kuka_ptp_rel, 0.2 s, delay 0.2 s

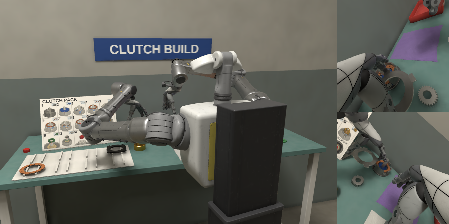R joints 101 41 -65 103 -108 95 -99, 562 15 212, 0 0 -100, 100 0 0, 104, tips 9 -10 133, 25 112 135, 7 113 135, -11 113 131. L joints 63 48 -35 96 80 -77 1, 721 164 128, -1 -4 -100, -62 79 -3, 104, tips 8 16 130, 27 -141 118, 9 -119 137, -16 -144 117. Torso joints 648. Base. Camera -757 542 564, 90 -36 -25, -37 -93 0

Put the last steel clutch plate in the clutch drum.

L: PTP_REL {A1 4.20, A2 -5.12, A3 -1.54, A4 -10.10, A5 -0.50, A6 1.03, A7 -3.88}
